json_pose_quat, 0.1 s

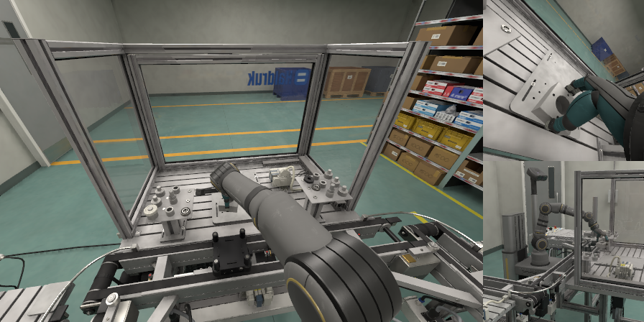R 506 113 106, 1 0 -100, 97 -24 1, 58, tips 13 5 105, 17 75 105, 3 76 105. Base. Camera 28 145 571, 84 -13 -53, -16 -99 0
{"arm": {"position": [0.506, 0.113, 0.106], "rotation": [0.003, 0.789, 0.615, 0.005], "gripper": 0.058, "thumb": [0.013, 0.005, 0.105], "index": [0.017, 0.075, 0.105], "middle": [0.003, 0.076, 0.105]}, "base": [0.000, 0.000, 0.000]}

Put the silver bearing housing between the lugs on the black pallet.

{"arm": {"position": [0.436, 0.119, 0.117], "rotation": [0.000, 0.747, 0.665, 0.002], "gripper": 0.043, "thumb": [0.015, 0.033, 0.101], "index": [0.017, 0.056, 0.104], "middle": [0.004, 0.065, 0.104]}}
